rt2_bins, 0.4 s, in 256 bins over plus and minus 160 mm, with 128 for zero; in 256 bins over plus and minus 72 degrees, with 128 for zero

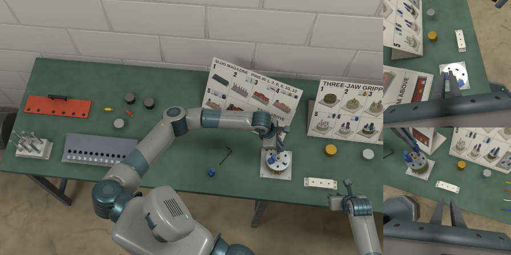R 532 -475 179, 36 22 -91, 50 -87 0, 20. L 643 -202 150, 15 -39 -91, -94 -35 0, 12. Base. Camera -92 -252 1846, 35 23 -91, 46 -89 -5

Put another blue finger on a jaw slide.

0 128 128 128 128 128 128 216 129 129 122 128 128 128 255 128 128 128
